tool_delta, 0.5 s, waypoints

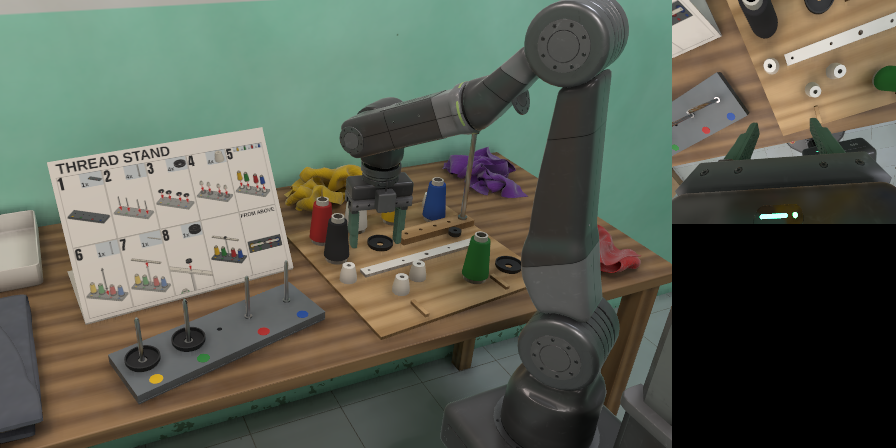R 92 623 1041, -1 100 0, 97 1 25, 72. Base. Camera 777, 2 50 87, 100 -3 0

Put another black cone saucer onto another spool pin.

R535701499499500500500 B500500500
